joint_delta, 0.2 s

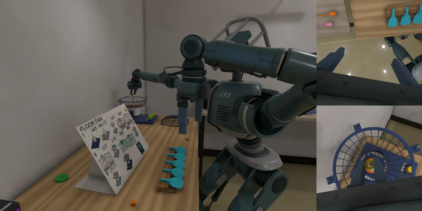R joints 114 67 -111 30 -110 72 -138, 421 -824 236, 10 -57 -82, -98 -20 1, 19. L joints 150 56 -123 105 -56 101 -2, 379 291 330, 0 -1 -100, -71 -71 0, 110. Torso joints 298. Base. Camera 598 775 507, -24 -94 -23, -97 24 0

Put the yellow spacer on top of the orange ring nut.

R491498502493505493498481 B500500500
